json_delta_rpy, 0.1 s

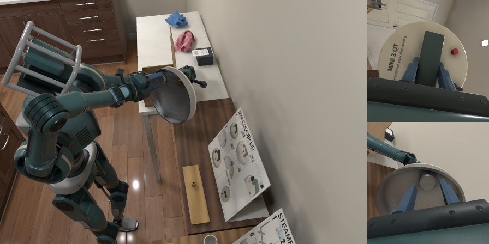R 398 150 488, 61 76 -23, 39 -3 92, 51. L 481 177 411, -10 -95 28, 0 28 96, 40. Base. Camera 610 -749 1196, -9 69 -72, 100 8 -5

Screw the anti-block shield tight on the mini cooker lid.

{"right": {"position": {"x": 3.6, "y": 4.7, "z": -1.4}, "rotation": {"roll": 0.2, "pitch": -0.3, "yaw": 0.1}}, "left": {"grip": 0.00}}
